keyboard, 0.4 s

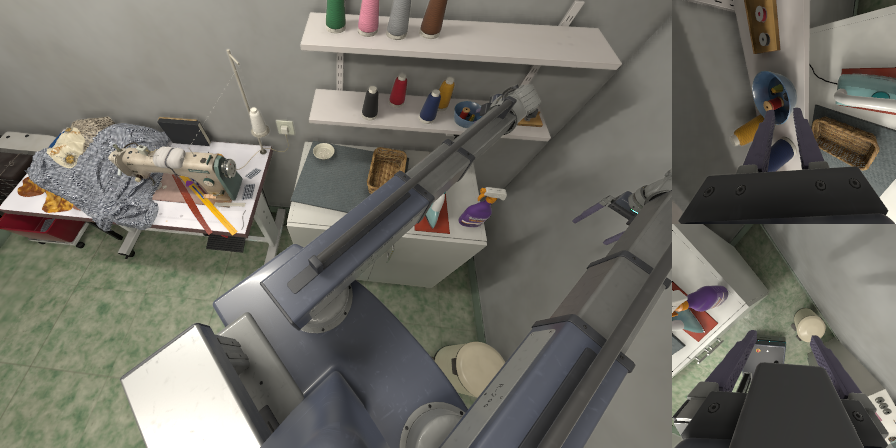R 747 681 339, 0 100 0, 64 0 -77, 80. L 489 621 742, 7 75 66, -7 66 -75, 27. Camera 1012, 0 88 47, 100 0 0

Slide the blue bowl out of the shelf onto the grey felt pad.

L> d1 r2
